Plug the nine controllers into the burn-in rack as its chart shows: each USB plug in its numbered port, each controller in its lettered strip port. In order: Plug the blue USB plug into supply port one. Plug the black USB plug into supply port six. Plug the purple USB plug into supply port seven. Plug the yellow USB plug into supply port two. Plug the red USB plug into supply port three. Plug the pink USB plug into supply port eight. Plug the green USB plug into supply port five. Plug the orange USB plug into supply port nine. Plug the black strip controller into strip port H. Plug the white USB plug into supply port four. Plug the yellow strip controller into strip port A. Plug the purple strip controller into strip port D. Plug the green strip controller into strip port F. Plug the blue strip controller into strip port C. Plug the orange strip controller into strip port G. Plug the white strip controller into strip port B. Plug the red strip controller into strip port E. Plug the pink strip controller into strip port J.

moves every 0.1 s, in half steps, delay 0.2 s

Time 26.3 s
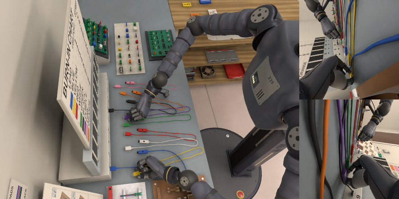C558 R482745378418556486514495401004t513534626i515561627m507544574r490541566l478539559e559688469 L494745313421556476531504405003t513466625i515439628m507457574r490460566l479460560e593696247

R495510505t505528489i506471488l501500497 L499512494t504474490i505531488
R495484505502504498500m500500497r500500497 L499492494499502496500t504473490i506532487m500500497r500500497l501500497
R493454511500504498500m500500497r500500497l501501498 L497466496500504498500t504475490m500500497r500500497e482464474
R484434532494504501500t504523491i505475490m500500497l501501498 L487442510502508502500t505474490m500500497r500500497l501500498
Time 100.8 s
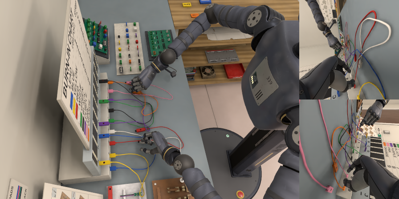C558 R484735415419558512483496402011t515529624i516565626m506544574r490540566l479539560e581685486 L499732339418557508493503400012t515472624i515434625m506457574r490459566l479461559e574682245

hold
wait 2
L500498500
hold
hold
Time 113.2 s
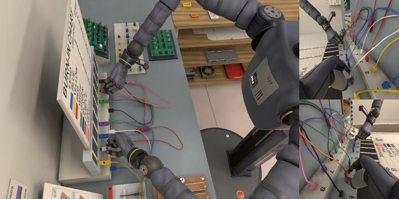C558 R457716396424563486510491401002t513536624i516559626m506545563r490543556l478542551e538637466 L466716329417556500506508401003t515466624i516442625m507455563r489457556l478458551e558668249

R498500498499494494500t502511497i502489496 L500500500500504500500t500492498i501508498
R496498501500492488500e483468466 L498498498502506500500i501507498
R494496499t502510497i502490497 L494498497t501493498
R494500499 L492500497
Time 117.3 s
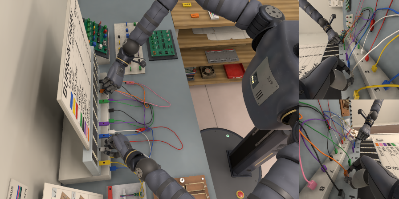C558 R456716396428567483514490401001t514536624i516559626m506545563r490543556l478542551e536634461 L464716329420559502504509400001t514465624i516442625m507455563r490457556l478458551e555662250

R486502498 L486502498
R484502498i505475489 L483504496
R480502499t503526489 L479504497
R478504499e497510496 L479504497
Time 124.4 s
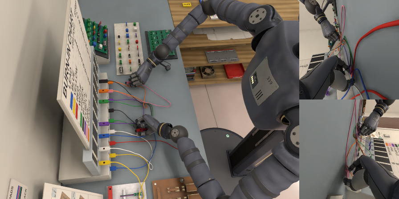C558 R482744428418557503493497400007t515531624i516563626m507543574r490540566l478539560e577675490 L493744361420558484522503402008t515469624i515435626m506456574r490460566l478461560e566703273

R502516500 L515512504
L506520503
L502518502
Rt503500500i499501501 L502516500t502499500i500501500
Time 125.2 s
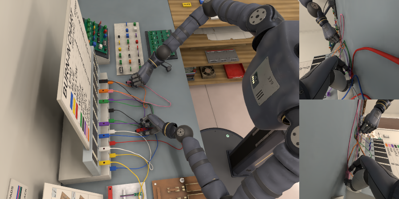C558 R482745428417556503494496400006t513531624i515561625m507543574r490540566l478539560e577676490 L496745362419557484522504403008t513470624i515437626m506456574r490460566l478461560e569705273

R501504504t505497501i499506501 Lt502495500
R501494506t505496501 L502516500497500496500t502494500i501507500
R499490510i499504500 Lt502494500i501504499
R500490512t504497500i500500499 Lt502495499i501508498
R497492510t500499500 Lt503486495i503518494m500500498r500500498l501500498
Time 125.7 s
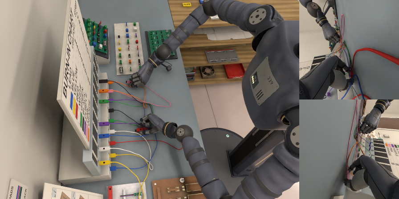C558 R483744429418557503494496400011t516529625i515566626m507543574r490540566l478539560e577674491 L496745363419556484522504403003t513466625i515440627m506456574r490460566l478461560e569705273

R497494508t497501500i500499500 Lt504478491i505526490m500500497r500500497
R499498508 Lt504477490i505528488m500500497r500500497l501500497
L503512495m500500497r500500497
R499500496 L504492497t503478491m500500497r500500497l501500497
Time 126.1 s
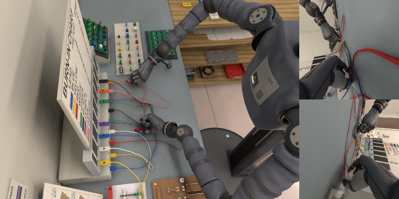C558 R483742431418557503493496400012t516528625i515566626m507543574r490540566l478539560e577672492 L496745363419556484522504403000t514463624i515440626m506456572r490460564l479461558e569705273

R499500490 L506464499m500500497r500500497
R501504490 L505432503500502500500m500500497r500500497l500500498
R503508494 L501412504502504502500t503485495i502521492m500500497r500499497l500500498
R504518497 L495402507502504502500t503491497i501515495m500500497l500499498e462460485
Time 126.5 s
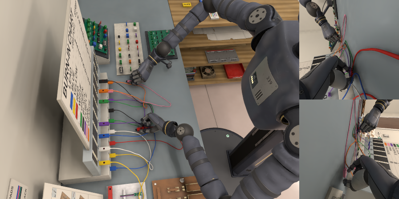C558 R482743430418557503494496400011t515528625i515566626m507543574r490540566l478539560e577673491 L497739363420558484522503402000t513463624i517441627m506456568r490460560l479461555e566702272

R502524500 L485402510502504502500m500500497r500499498l500499498e455456494
R502518500 L458420520502504502500m500500497r500499498
R502514500t503500500 L429446530m500499498l500499499
L407476531504502499500
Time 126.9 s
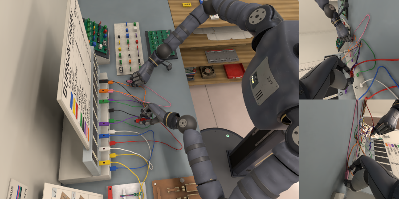C558 R483745429418556503494496400011t512528625i515565626m507543574r490540566l478539560e578675491 L495719365418556488519506402002t514466624i516442626m507456565r490459558l479460552e557694271

Rt504500500 L399498526504504501500t502487496i502515495r499499499l500499499
L400510510t502484495i503517494
Rt505501500 L408512495t502482494i503519493r499498499l500499500
L428508490502502500500t503480493i504521491
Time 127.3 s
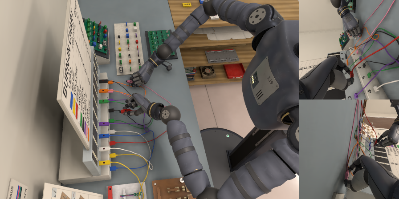C558 R483745429417556503494496400011t512528625i515565626m507543574r490540566l478539560e578675490 L475714371418556490517508402002t514466624i516442626m507455563r490458556l478459551e548689279

Rt506501499 L451504493t503478492i504523490r500499500
L473502498t503480493i503521491
Rt507501500 L488502500t503487496i499514495m500500499
Rt507502500i500501500 Lt505489497i497512495
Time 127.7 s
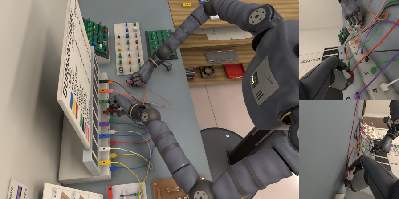C558 R483745429417556503494496400012t513528624i515565625m507543574r490540566l478539560e578675490 L461715369418556491516508402000t512464624i521443626m507455563r490457556l478458551e544685282

Lt507489497
Rt508502500 L498502498i501513496
Lt503487496
Rt509502500
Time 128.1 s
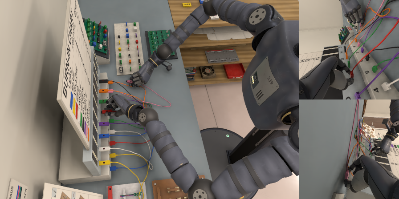C558 R483745429417556503494496400011t513528624i515565625m507543574r490540566l478539560e578675490 L461715369418556491516508402003t516466625i516442626m507455562r490457556l478458551e544685282

hold
hold
Rt510502501i501500500
L496504501t500487496
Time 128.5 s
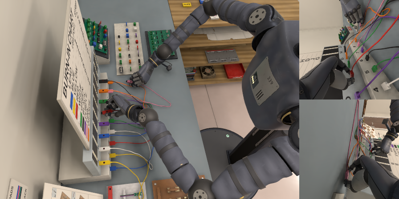C558 R483745429417556503494496400011t513528624i515565625m507543574r490540566l478539560e578675490 L461715369418556491516508402002t516466625i516442627m507455562r490457556l478458551e544685281

hold
Rt511502500 L496504503
hold
hold
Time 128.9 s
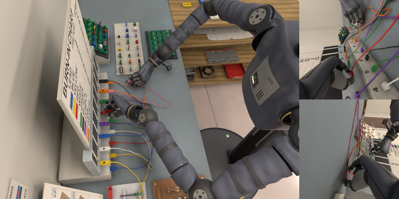C558 R483745429417556504493497400011t513528625i516565625m507543574r490540566l478539560e578675491 L461716369418556491516508402002t515466624i516442627m507455562r490457556l478458551e544685282

hold
Rt504507500i500495500
Rt502507500
Ri500494500
Rt502508499i501493499
Rt502507499i501493499
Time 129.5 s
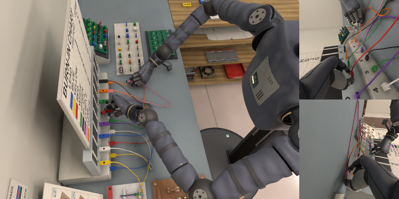C558 R483745429417556503494496400006t513533625i515563626m507543574r490540566l478539560e578675490 L461716369418556491516508402002t515466624i516442627m507455562r490457556l478458551e544685282

Rt502506499i501492499
Rt502506498i501492498 Lt500488496
Rt503515495i503483494m500500497r500500497l501500498
R499502506t504523491i505475490
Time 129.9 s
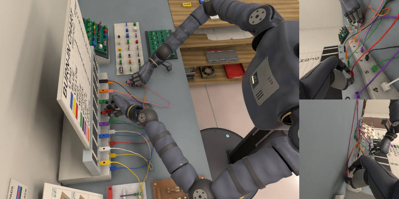C558 R483745429417556503494496400002t513536625i515562627m507543574r490540566l478539560e578675490 L461716369418556491516508402002t515466624i516442627m507455562r490457556l478458551e544685282

R501478506501498496500t504524490i505474489m500500497r500500497l501500497
R499446504500496498500t504523491m500500497r500500497
R494422497498494500500t504521492i504477491m500500497r500500497l501500497
R487412492498492500500t503515495i503484495m500500497r500500497
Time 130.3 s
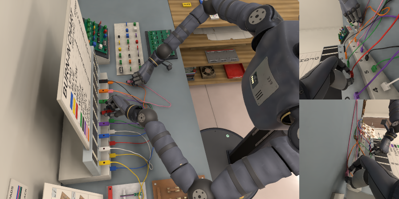C558 R483742429418557502495496400000t513537624i515560626m507544571r490540563l479539557e577670493 L460716369418556491516508402002t514466624i516442627m507455562r490457556l478458551e544685282

R474406487496492501500t502511496i502488496m500500497r500500497l500500498
R457416482496492501500t502513496i502486496m500500497r500500497l500500498
R437432481496492501500t503512497i502487496m500500497e445438479
R421454483498492500500t503512496m500500497r499501498l500501498
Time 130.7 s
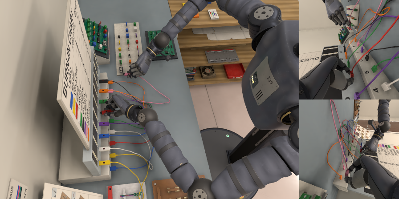C558 R477721427418557495501493400001t513536624i516560626m507544567r491540559l479539553e570653494 L460716369418556491516508402002t514466624i516442627m507455562r490457556l478458551e544685282

R415484486498492500500i502488496
R424500488498494500500t502513496m500501498l500501499
R442504492t502514495i502487495r500502499l500501499
R465500497t502513496i502488496
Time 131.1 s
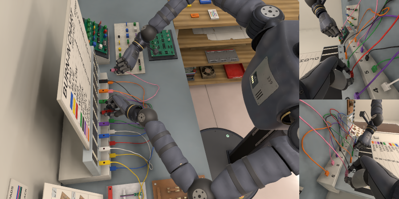C558 R462715424418556490506492401001t514536625i516560626m507544564r490540557l479540552e555647485 L460716369418556491516508402002t514466624i516442627m507455562r490457556l478458551e544685282

R486500498l500501499
R496500501r500501499
hold
R500500500500500502500
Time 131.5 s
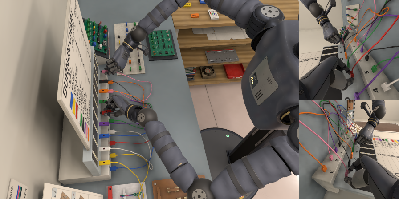C558 R455716423418556490507491401001t514536625i516560626m507545563r490542556l478541551e552647482 L460716369418556491516508402002t514466624i516442627m507455562r490457556l478458551e544685282

hold
hold
hold
hold
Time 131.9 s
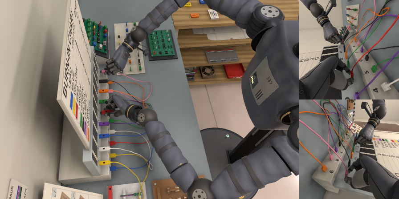C558 R455716423418556490507492401001t514536625i516560626m507545563r490543556l478542550e552647482 L460716369418556491516508402002t514466624i516442627m507455562r490457556l478458551e544685282

R496500501496490499500 L496498499498510500500
R490502501492482497500t502511497i501490497 L494498497496518499500t501490498i502512496
R488500502 L489498495496514499500t501489497i502513495
R492502499 L490500497t501490497i502511496m500500501
R494500499500498500500t501510497i501490497r499500501l500500501 L494500499
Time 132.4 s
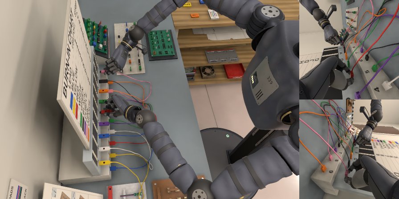C558 R454716423419556481515488402002t514536625i516560626m507545563r490543556l478542550e549647479 L459716369418557497508506400003t514466625i516443626m507455562r490457556l478458551e542679280

R494500501t501510497 L492500499t502487496i502511496
Ri501491497m500500501r500500501 Lt502486496i502513496
R494502499t502512497i502489497 Lt501485495i502514495
Rt501513496i502487496r500500499 Lt501483495i502516495
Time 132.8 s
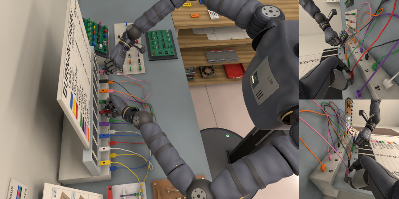C558 R453716423420556480516488402002t514536625i515560626m507545563r490543557l478542551e548647478 L458716369418557498507506400003t515466625i516443626m507455563r490457556l478458551e541679280

Rt501514495i502486495m500500499 Lt501482494i503517493
Rt501515494i502484494r500501499 Li503518493
Rt502517494i503482494
Rt502521492i504480492 L492502499502498500500t502478492i504520492
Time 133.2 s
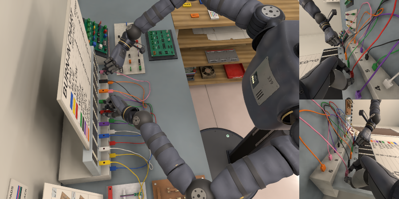C558 R453716423420556480516488402001t514536625i515560626m507545563r490542556l478542551e548647478 L459716369418557498507506400002t514466625i516443626m507455563r490457556l478458551e541679280

R494502499504502499500t503525489i505475489 L492502497504498501500t503473490i505525489
R494502499506500501500t503526489i504474488 L492502497506500501500t502473489i502525488
R492502499504500501500 L490502499t502473489i499526487
R488502500 L486502498502500500500t504474490i503526488
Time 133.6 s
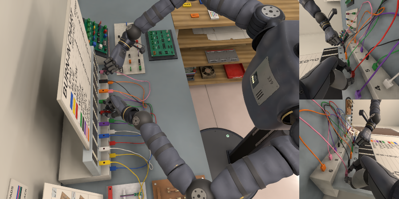C558 R453716423419556482515490402000t514537624i516559626m507545563r490543556l478542551e548646478 L458716369417556499507509401001t514465624i518443626m507455563r490457556l478458551e542680280

R486502500 L484502498
R484504498 L480502499
R480504499 L477504497
R478504501 L475504497
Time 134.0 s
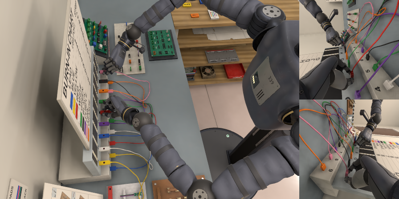C558 R453715423419556482515490402000t514537624i517559626m507545563r490543556l478542551e547646477 L458715369418557500507510401002t515466625i517443626m507455563r490457556l478458551e542679280

R480506501 L477506495
R482504499 L479504497
R482502499 L479504497
R480504499 L477504495
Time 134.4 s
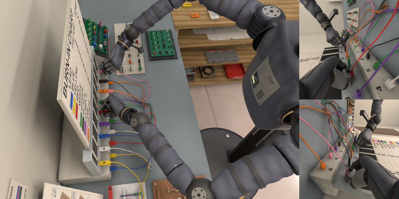C558 R451716423420556482516490402000t514537624i517559626m507545563r490543556l478542551e546647476 L456715369418557500507510401001t515465625i517444626m507455563r490457556l478458551e541679281

R478504499
R478504499 L475506495
R478504499
hold
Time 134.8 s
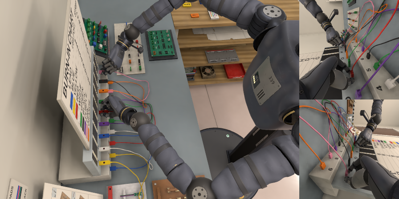C558 R451715423420557482516491402000t515537624i517559626m507545563r490543556l478542551e546647476 L456715369418557500507510401002t516466625i517444626m507455563r490457556l478458551e541678281

hold
R490502499t501513496i501487496 L488504498t501486496i502514495
R500500500t499500500i500499500 L498502500500500500500t499500500i500501500
R502500500t500499500i500501500 L500502502t500501500i500499500
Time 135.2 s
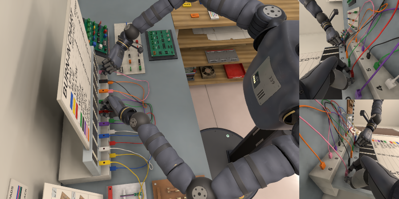C558 R451715423419556482515491402000t515537624i517559626m507545563r490543556l478542551e546647476 L456715369418557500507510401002t516466625i518443626m507455563r490457556l478458551e541678281

R504496501t500498500i500502500 L504500501t500502500i499498500
R512490502t500497499i500503499 L514492500t500503499i499497499
R525480505t500494499i499505499m500500502r500499502l500500501 L524482501t500506499i499492499m500501503r500501502l500501501
R531462506m500499506r500500504l501499504 L533462502t500504499i499493499m500503504r500500504l501502505e501486480
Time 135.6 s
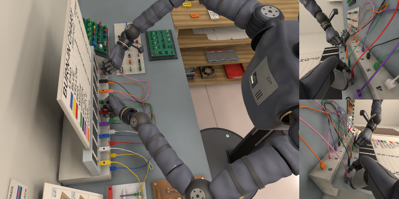C558 R452715423419556482515491402005t515534624i517562626m507545563r490543556l478542551e548646479 L457715369418557500507510401007t516469625i517441626m507455563r490457556l478458551e542679280

R537446507t500496500i499502500r500499504l500499503 L538444501t500501500i499496500m500503505r500501504l500501503
R552440513m499500506r500497504l501498505 L557438500i499499500m500500506r500503504l501502503
R570440521m499500505r500497504l500500503 L574440496m500500503r500502504l501502503
R581446527500498498500m500500505r500499505e582472553 L586448494m500500502r500501505
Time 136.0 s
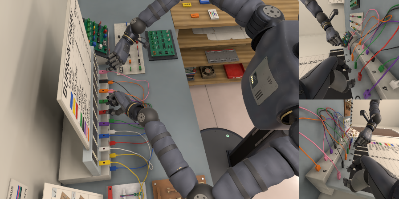C558 R463703426419556482515491402012t515528624i515566625m506544570r490541561l478540556e557638486 L469703369418557500507510401012t516472624i516434625m507457570r490460561l478461555e543676274

R581454527m500500502l500500502e584492549 L588456494m500500502
R564468525m500500502r500500502e574498538 L574468494l500500501
R545478518r500500501e554500525 L552478495m500500502r500500501l500500501
R523490509 L526490496m499499502
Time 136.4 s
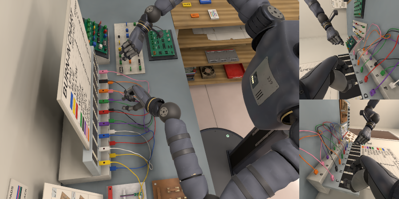C558 R477694431419556482515490402012t515528624i516566625m506544573r490540565l478540559e574635496 L484695368417556500507510401011t516472624i516434625m507458572r490460565l479462558e546676267

R506496501500500500500 Ll500499501
Rl501499501
hold
hold
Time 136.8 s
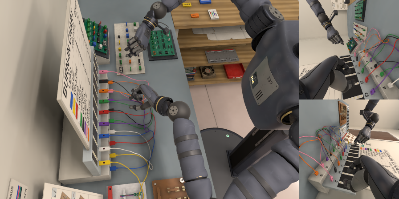C558 R480693431420557482515490402012t515528624i516566625m506543574r490540566l479539560e578635497 L487693367418557500507510401012t516472624i516434625m506457574r490460566l478461559e547676266

hold
L502498500
L504498501
hold
hold
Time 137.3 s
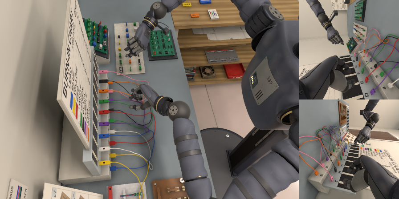C558 R480693432420557482516490402012t515528624i516566625m506543574r490540566l479539560e578635497 L488693368418557500507510401012t516472624i516434625m506457574r490460566l478461559e547676267

hold
hold
R500500500
hold
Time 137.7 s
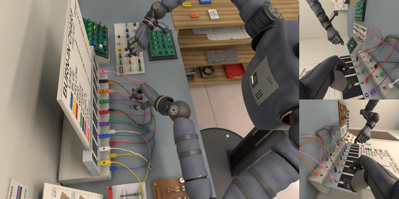C558 R480693432420557482516490402012t515528624i516566625m506543574r490540566l479539560e578635497 L488693368418557500507510401012t516472624i516434625m506457574r490460566l478461559e547676267

hold
hold
hold
hold
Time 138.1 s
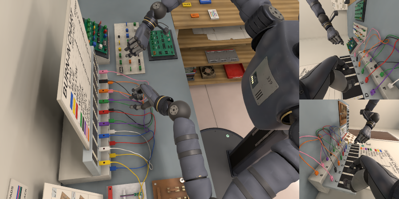C558 R480693432420557482516490402012t515528624i516566625m506543574r490540566l479539560e578635497 L488693368418557500507510401012t516472624i516434625m506457574r490460566l478461559e547676267

done
